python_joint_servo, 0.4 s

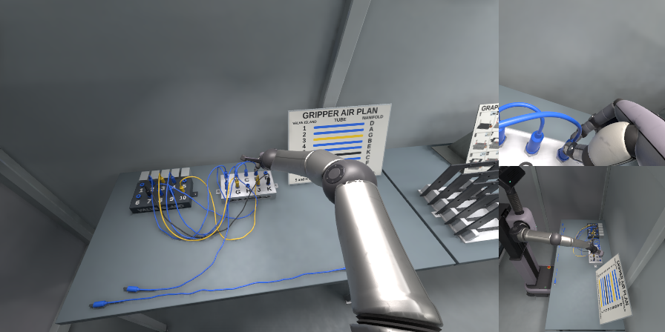R joints 97 15 37 57 85 20 -88, 696 -101 81, 14 32 -94, 93 -37 1, 0, tips 14 31 104, 14 46 105, 5 38 55, -8 36 48. Torso joints 828. Base. Camera 126 -10 683, 70 -7 -71, -11 -99 0
arm.servo_j([1.699, 0.264, 0.641, 0.989, 1.484, 0.356, -1.540])
arm.gripper.move(0.000)
arm.move_thumb(0.014, 0.031, 0.104)
arm.move_index(0.014, 0.046, 0.105)
arm.move_middle(0.005, 0.038, 0.055)
arm.move_ring(-0.008, 0.036, 0.048)
torso.move(0.828)
base.move(0.000, 0.000, 0.000)

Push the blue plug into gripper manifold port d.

arm.servo_j([1.697, 0.266, 0.643, 0.994, 1.497, 0.365, -1.557])
arm.move_thumb(0.013, 0.038, 0.102)
arm.move_index(0.015, 0.040, 0.103)
arm.move_middle(0.005, 0.037, 0.055)
arm.move_ring(-0.008, 0.036, 0.049)
